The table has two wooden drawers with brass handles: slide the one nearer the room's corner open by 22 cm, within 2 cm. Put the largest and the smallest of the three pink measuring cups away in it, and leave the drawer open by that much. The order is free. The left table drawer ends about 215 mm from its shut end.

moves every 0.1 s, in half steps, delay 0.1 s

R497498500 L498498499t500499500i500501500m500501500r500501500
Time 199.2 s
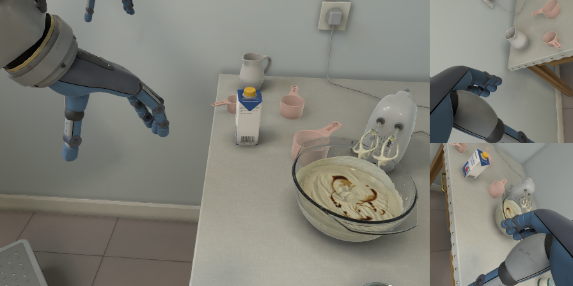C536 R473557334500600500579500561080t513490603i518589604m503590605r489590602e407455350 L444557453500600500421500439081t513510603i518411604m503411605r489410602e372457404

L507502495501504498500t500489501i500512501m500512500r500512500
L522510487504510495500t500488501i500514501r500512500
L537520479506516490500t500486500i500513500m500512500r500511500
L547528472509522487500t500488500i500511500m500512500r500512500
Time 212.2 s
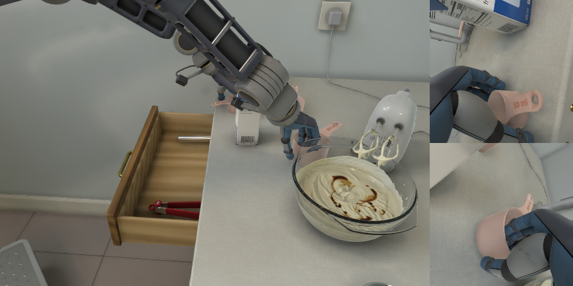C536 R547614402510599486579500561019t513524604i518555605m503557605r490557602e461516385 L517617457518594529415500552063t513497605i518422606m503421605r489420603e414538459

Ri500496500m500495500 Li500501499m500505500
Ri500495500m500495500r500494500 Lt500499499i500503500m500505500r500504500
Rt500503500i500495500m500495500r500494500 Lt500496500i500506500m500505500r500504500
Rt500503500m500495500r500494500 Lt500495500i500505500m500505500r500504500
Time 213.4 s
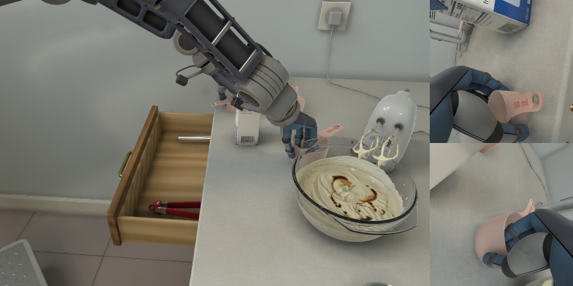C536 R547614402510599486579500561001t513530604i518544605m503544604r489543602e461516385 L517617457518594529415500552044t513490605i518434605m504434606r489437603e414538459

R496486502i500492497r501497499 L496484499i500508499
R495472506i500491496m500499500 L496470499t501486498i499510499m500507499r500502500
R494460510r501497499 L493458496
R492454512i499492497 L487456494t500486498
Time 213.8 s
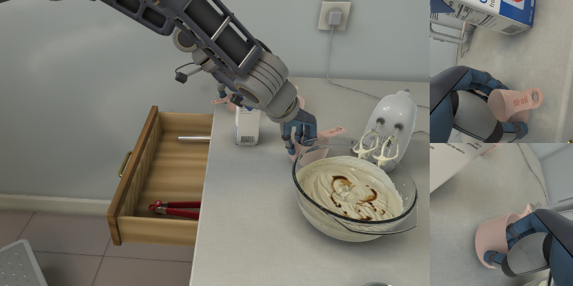C536 R546612403510599487579500561000t514532603i518544605m503542603r489542603e460514385 L517615457518594529415500552041t513488604i518434605m503434605r489439603e414535459

R491458511t499511496 L481458494
R492466509 L481468494
R495480506 L488482495
hold
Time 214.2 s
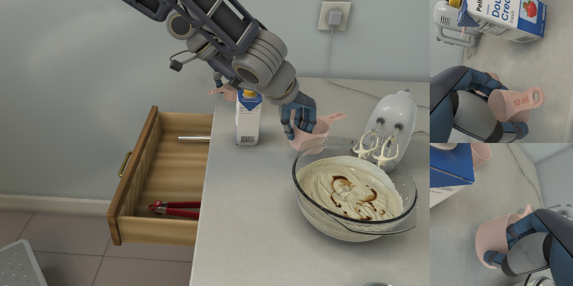C536 R545604405510599486579500561000t514532603i517544605m503542604r489542603e457508389 L514607456518594529415500552041t513488605i517434605m503434605r489440603e412525460

hold
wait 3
R497498500r501496498
hold
R497498500
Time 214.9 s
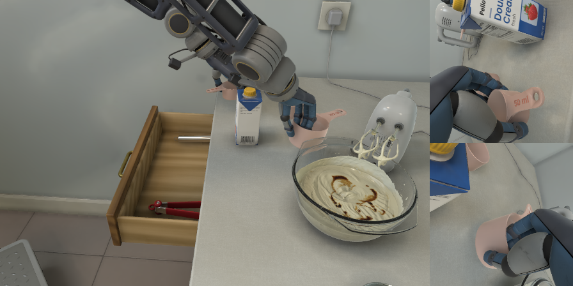C536 R545603405510599486579500561000t514532603i517544605m503542604r490542603e456508389 L514606456518594529415500552041t513488605i517434605m503434605r489440603e412524461

hold
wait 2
Le505496491
Le508488481
L498496499500502500500e510488479
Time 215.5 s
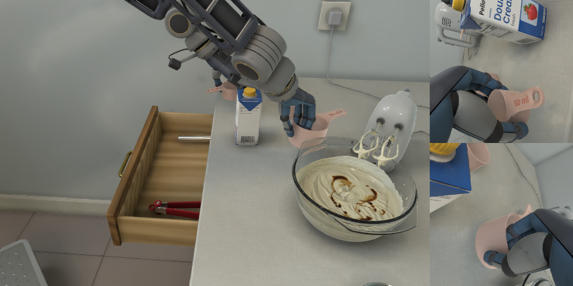C536 R545603405510599486579500561000t514532603i517544605m503542604r490542603e456508389 L514607456518594529414500552041t513488605i517434605m503434605r489440603e412524460

Rt498511497r500497498 Lt499485498i500509499e507490482
Le506492484
Le508492481
Lr500502499
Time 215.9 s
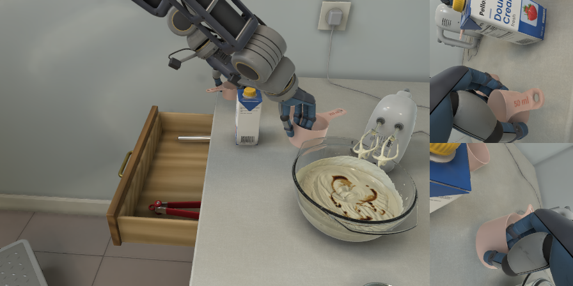C536 R545603406510599486579500561000t513532604i517544605m503542604r489542602e456508389 L514606456518594529415500553041t512488605i517435606m503434606r489440603e414521456

Le506494484
hold
L498496499e506494481
Le507494480
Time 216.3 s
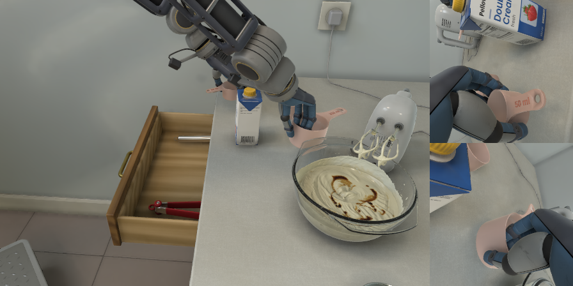C536 R545603405510599486579500561000t513532604i517544605m503542604r489542602e456508389 L514606456518594529415500553041t512488605i518435606m503434606r489440602e415519453

Lt500490499i500506499m501504499r500501500e507494480
Le507496482
Rt497510496 L493498496500494500500
L484500494500488500500m500504499
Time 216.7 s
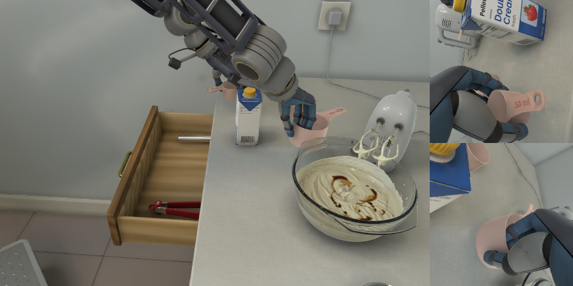C536 R545603406510599486579500561000t513532604i517544605m503542604r489542602e456508389 L514606456518594529415500553042t512489605i518435605m504434605r489440602e416518449

L473500488500480500500
L463502485500472500500
L457504482500466500500
L455506482500464500500
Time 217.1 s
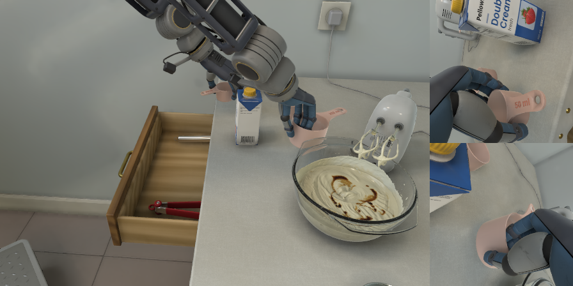C536 R545603405510599486579500561000t513532604i517544605m503542604r489542602e456508389 L509607454514594531408500540042t512489605i518435605m504434605r489440602e416511444

L453508481500462500500
L453510481500462500500
L454514480500464500500t501488498i500507499
L453522481500464500500t501489498i500506499e507498427
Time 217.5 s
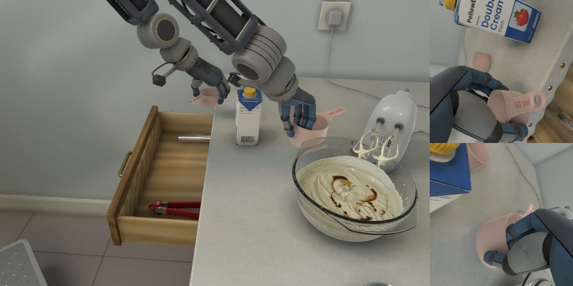C536 R545603405510599486579500561000t513532604i517544605m503542604r489542602e456508389 L499609450505594533401500514042t512489605i518435605m504434605r489440602e417504431

L453532481502462501500e508510428
L453544481502462501500e511524428
L457562482500466500500t501487498i499507499e517542441
L462584486500472500500t501485498i499508499m500505499
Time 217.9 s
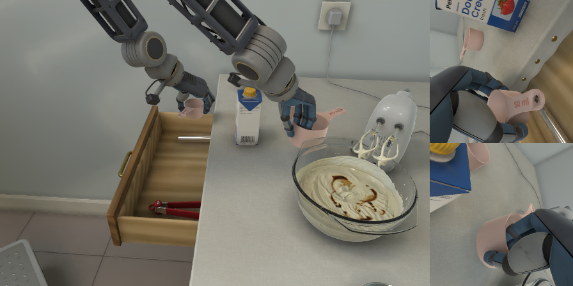C536 R545603405510599486579500561000t513532604i517544605m503542604r489542602e456508389 L489616446495594534401500487042t512489604i518435605m504435605r489440602e419505416

L474596491502480501500t501484498
L487598494
L494584498501498498500i500509499
L497566500t501485498
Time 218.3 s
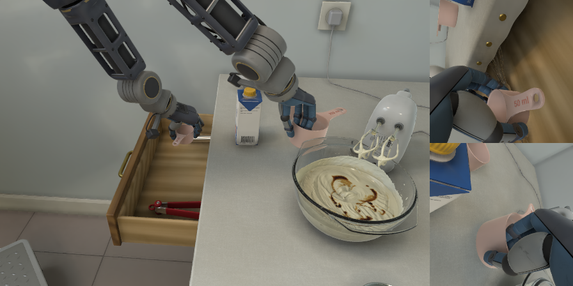C536 R545603405510599486579500561000t513532604i517544605m503542604r489542602e456508389 L484636444490594533404500472041t513488604i518435605m503434605r489440602e423521410

L498546499
L498530499t501486498i499508499
R493484499 L500514500t500494500i500504500m500502500
R487462500500498500500t496510496m500499499r501497499 Lt500501500i500499500m500499500r500499500
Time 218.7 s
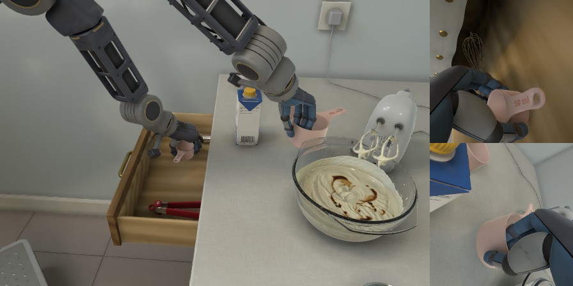C536 R545603405510599486579500561000t513532604i517544605m503542604r489542602e456508389 L484647443491594533404500472041t513488604i518435605m503434605r489440602e425531411

R479434500500496500500e478446495 Lt500502500i500497500m500497500r500497500
R470414501500494500500e467430496 Lt500504500i500495500m500495500r500495500
R459402499500492500500 Lt500508500i500492500m500492500r500487500
R446402499500488500500 Lt500506500r500487500
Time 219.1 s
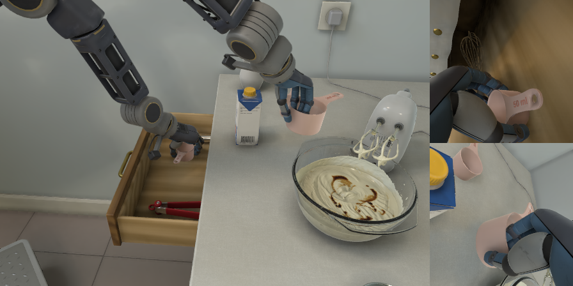C536 R541591405511599487578500563000t513532604i517544605m503542603r490542603e452497388 L484648444491594533404500472047t513491604i518432605m503431605r489438602e425531412

R426414500500484500500 L498486499t500503500
R408436500500482500500 L498470499
R393466499500480500500 L497446500
R386492498500478500500 L497430500
